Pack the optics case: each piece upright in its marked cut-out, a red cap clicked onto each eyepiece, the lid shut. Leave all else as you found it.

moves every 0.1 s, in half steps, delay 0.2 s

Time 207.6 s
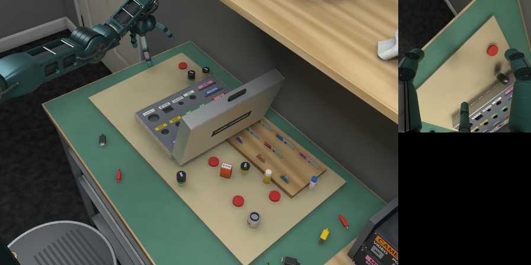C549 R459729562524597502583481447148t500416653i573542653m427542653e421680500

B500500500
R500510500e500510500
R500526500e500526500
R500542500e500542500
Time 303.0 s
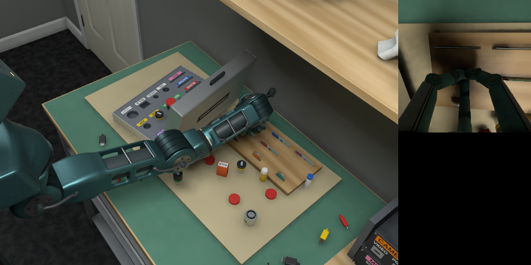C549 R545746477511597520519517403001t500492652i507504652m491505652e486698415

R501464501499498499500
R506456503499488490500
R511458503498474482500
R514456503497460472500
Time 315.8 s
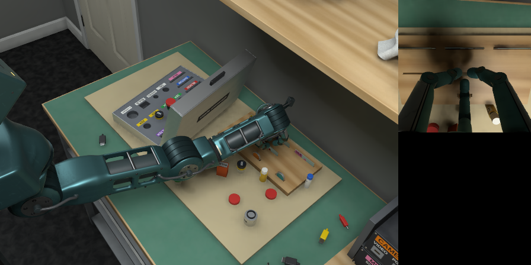C549 R559742461520597516519513403012t500486653i512507652m487507652e492696407

R500516500
R500510500
R500504500
Rm500500501
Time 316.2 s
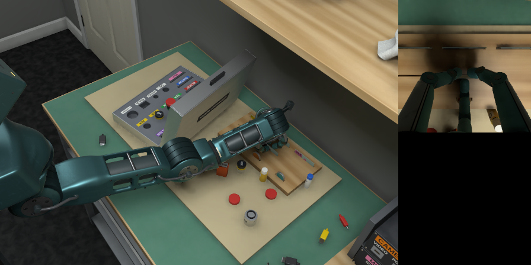C549 R560745461520597517519513403012t500486653i512507652m488507652e491696407

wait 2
Rt500505500i496498500m503498501
hold
Rt500505500i496498500m503498501
Rt500506500i496497500m499500500
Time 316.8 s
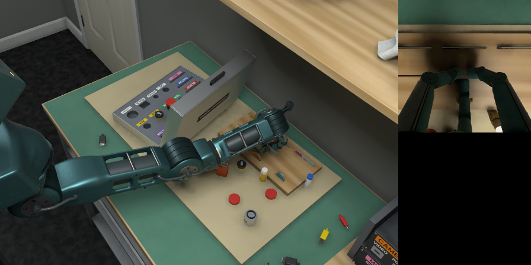C549 R559745460520597517519513403007t500488653i511506652m490506652e491696407

Ri495497500
Rt500505499i495497499
Rt500504497i496497497m506497498
Rt500507495i492495494m510494496
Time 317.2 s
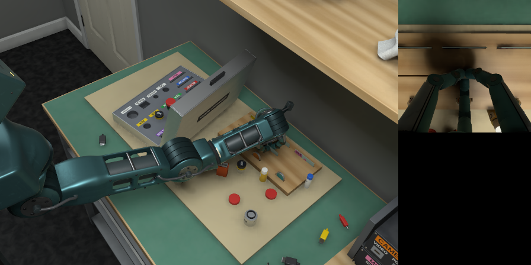C549 R559745461520597517519513403002t500492654i508504654m490506652e491696407

Rt500509494i489494492m513493493
hold
R501490501
R501470501
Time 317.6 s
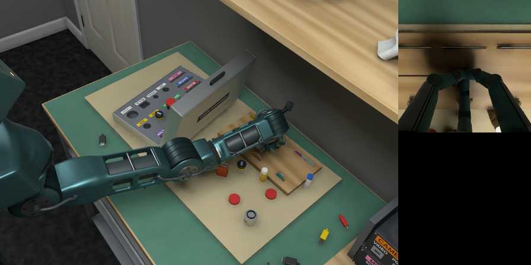C549 R559745460520597516519513403000t500493652i507504652m492505652e491696406

R501456504500494494500
R500458508497482486500
R499460516491466477500
R499454524488454469500
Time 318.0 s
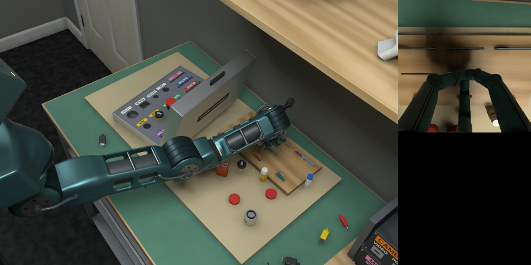C549 R560740461522596517522512403000t500493652i506504652m492505652e491695407

R499444530487446465500
R496440533486444463500
R497434534486444461500
R495436537484442459500
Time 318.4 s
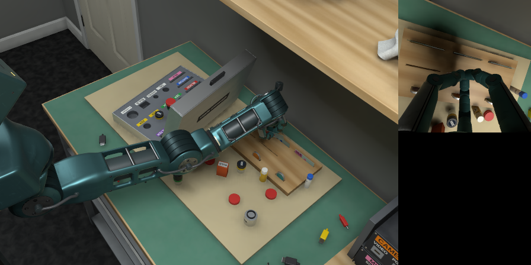C549 R560729466537591519554496416000t500493652i506504652m492505652e491690411

R495436540483442461500
R493434541483444461500
R493436541481444459500
R492438542480444461500
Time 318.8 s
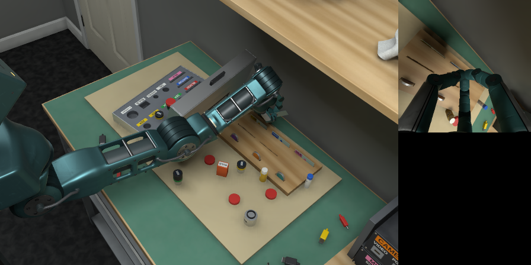C549 R559716474552581528578469445000t500493652i506504652m492505652e489682417

R490440544478446459500
R488440544477446458500
R486446543477446458500
R483444545476446459500
